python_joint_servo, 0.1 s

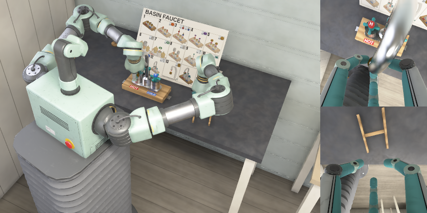R joints 105 41 -113 92 -107 92 -52, 540 -261 979, 0 0 -100, -33 -95 0, 50, tips 0 -32 146, 29 17 146, -29 17 146. L joints 104 17 -99 115 -138 117 29, 477 69 1028, 34 21 -92, 85 -49 20, 23, tips 0 20 146, 17 -9 146, -16 -10 145. Torso joints 383. Base. Camera -599 -828 2205, 58 40 -71, 60 -80 3
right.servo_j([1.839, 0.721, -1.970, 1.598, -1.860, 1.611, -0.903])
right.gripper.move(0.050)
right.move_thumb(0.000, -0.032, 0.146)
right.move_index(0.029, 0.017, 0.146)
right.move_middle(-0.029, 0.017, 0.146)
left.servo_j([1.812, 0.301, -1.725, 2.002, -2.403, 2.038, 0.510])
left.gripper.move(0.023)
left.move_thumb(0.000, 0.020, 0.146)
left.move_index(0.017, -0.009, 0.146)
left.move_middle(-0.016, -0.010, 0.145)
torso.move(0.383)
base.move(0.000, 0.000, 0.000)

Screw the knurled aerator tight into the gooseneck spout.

right.servo_j([1.839, 0.720, -1.970, 1.597, -1.859, 1.611, -0.903])
right.move_thumb(0.000, -0.033, 0.146)
right.move_index(0.029, 0.017, 0.147)
right.move_middle(-0.029, 0.017, 0.147)
left.servo_j([1.793, 0.187, -1.726, 1.759, -2.373, 2.260, 0.841])
left.gripper.move(0.008)
left.move_thumb(0.000, 0.015, 0.144)
left.move_index(0.009, -0.004, 0.142)
left.move_middle(-0.009, -0.006, 0.142)
